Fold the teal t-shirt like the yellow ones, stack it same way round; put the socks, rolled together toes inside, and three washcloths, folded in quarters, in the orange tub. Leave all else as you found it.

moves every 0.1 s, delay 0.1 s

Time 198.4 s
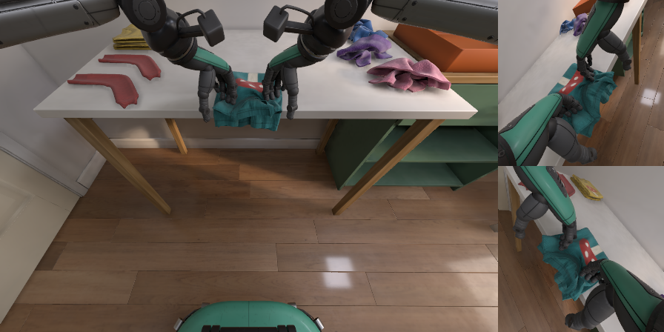C554 R517561346500599490454509588076t515501624i521592625m504592625r488593622l473592608e598515280 L483561345500599490446491416076t515499624i521408625m504407625r487407621l473406607e401516279 E500532

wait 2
Ri500500501m499501501 Lr500500501
hold
Lr500500501
R500499500t500497500i500503500m500503500r500502500l500504499 L500499500t500503500i500497500m500498500r500497500l500498499
R500493498503500500500t500492500i500510499m500509499r500508500l500507497 L500493499503499500500t500508500i500492500m500492500r500490500l499494497
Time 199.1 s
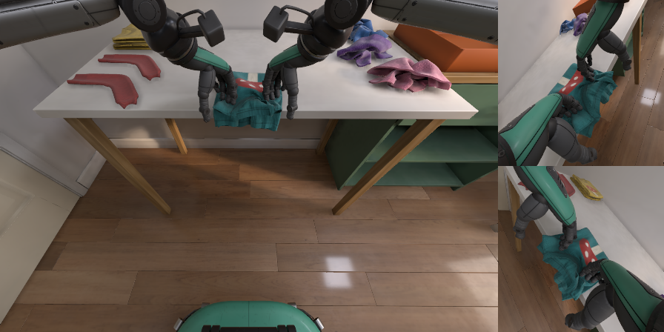C554 R517561346500599490454509588076t515501624i521592626m504593626r488593622l473593608e598515280 L483561345500599489446491416076t515499624i521408625m504407625r487407622l473406607e401516279 E500532

R501487497505500500500t500487499i500515498m500517499r500513500l500508496 L500487498505498500500t500513499i500488499m500487500r500483499l500492496
R501485496507500500500m500513500l499509496 L500485497507498500500i500490499r500487499
R501487495508500500500i500505499m500505500 L500488497508498500500i500494499r500495500l499494497
R501493495508499502500r500502500 L500493497509497498500r500501500l499495497
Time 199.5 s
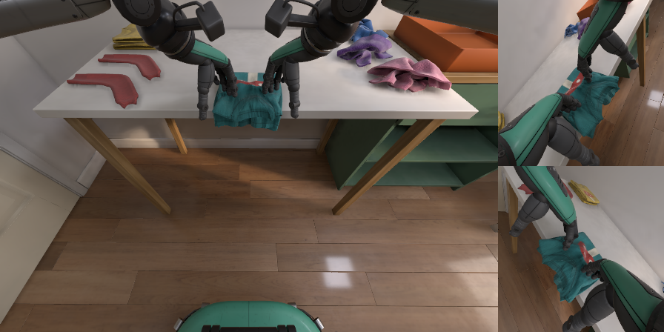C554 R518557345500600496454503589096t515489623i521606624m504607625r487605622l473600605e600514278 L483557344500600496448497415096t515511623i521396625m504396626r487392621l473401605e400515278 E500532

R502498495509499505500i500498501 L500498496509496497500
R502501495510499506500 L499501495510495496500
R502502495510498506500i500499500 L499501495511495496500
R502502495510498506500 L499502494512495495500
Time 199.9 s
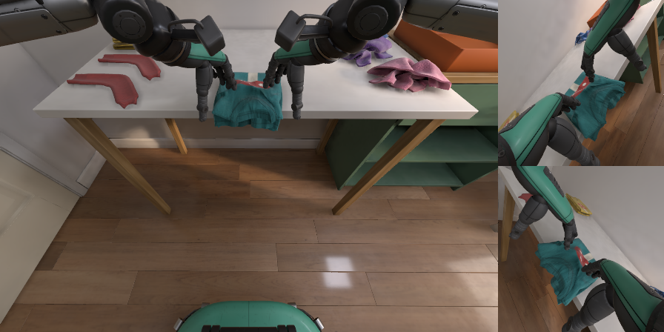C554 R518555343494599510453488587096t515488623i521606624m504607625r487607622l472604602e606516273 L483555343504599511453511412096t515512623i521394624m504394625r487393621l473399604e395516274 E500532

R502503494511498507500 L500503494512495495500
R502503494512498507500 L500504494512495495500
R503504494512498507500 L500503494513494495500e493508493
R503505495512499507500 L500504493513494495500e494509494
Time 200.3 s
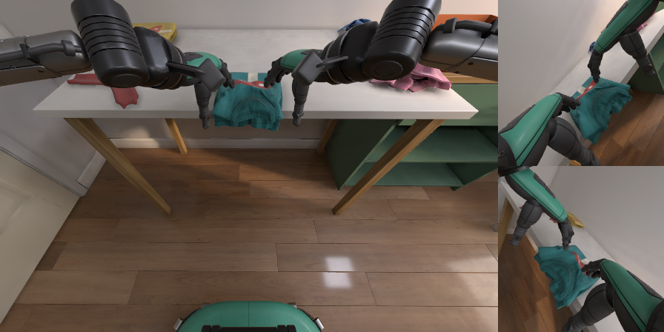C554 R518556342485596524452472583096t515488623i521605624m504607625r487607622l472604602e613521267 L483556342509596527461528412096t515512623i521394624m504394625r487393621l473399604e391519270 E500532

R502505495513498508500 L500505493513494495500e494512495
R502505495513498508500 L500506494513494495500e496515497
R502505495513498508500 L500506494514494495500e498516498
R502506496513498508500 L500506495515494494500e500517499
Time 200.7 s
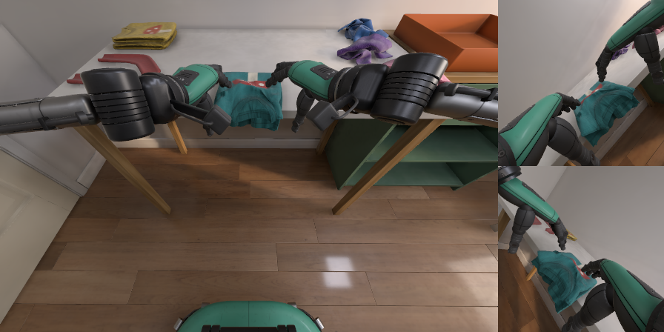C554 R519557340473586543455449574096t515488623i521606624m504607625r487607622l472604602e618527260 L483558340513587548473550418096t515512623i521394624m504394625r487393621l473399604e389524268 E500532

R502506496513498508500 L500505495515494494500
R502506496513497508500 L500506495515494496500
R503506497512497508500 L501506496515495498500
R503506498512497508500 L501506496515496498500
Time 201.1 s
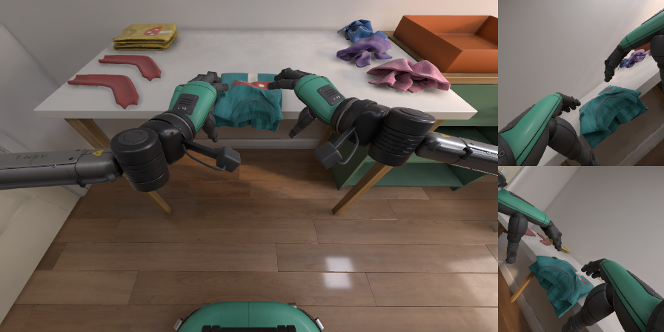C554 R520560338461573557460431561096t515488623i521606624m504607625r487607622l472604602e621535253 L483560339514572568485569429096t515512623i521394624m504394625r487393621l473399604e389532268 E500532

R503506498512498508500 L500507496516496498500
R502507497511498508500 L501507497516496499500e509516507
R502506497511497509500e498521490 L501507497515496499500e511514508
R503507498511497509500 L501507497514496498500e511515507
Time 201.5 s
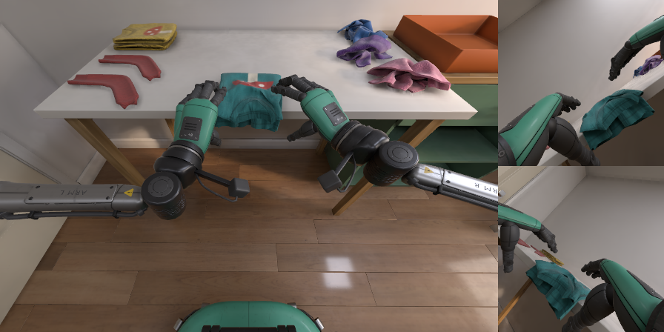C554 R520562338453559565466420549096t515488623i521606624m504607625r487607622l472604602e622545248 L483562338512557581490582444096t515512623i521394624m504394625r487393621l473399604e392540270 E500532

R502507498511497508500 L501507497514496498500e511516506
R501507498510497507500 L501507498514496499500e512515507
R501506498509497507500 L501507498513497499500
R502506498509498507500 L501507498512497499500
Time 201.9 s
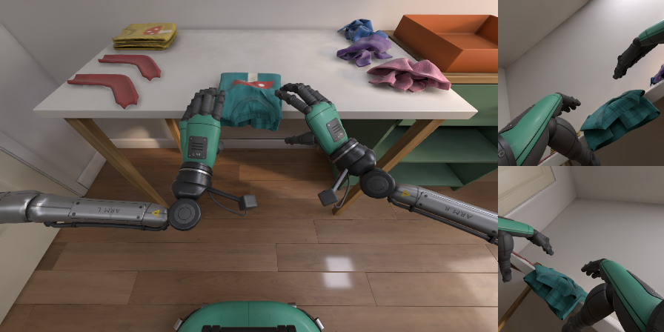C554 R521565337443541571475409533096t515488623i521606624m504607625r487607622l472604602e620552245 L483564336507535593495593465096t515512623i521394624m504394625r487393621l473399604e397546273 E500532

R501505498509498506500 L500507498511497499500
R501505499508498505500 L501506499510497499500
R501505499507498505500 L501506499509497499500
R501505499506498505500 L500505499509497499500
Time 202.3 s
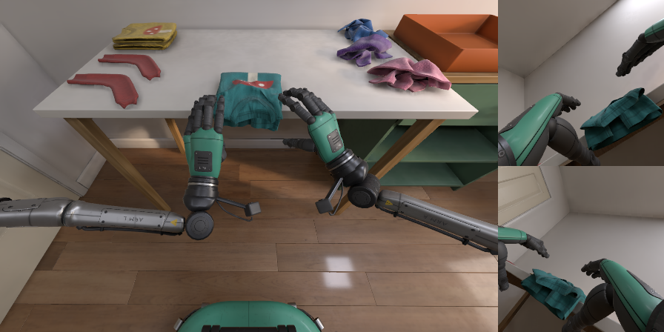C554 R522566337438526574483404520096t515488623i521606624m504607625r487607622l472604602e618556245 L483566336504519598498598481096t515512623i521394624m504394625r487393621l473399604e402552275 E500532

R501504499505498504500 L500504499508498499500
hold
R500501500
hold
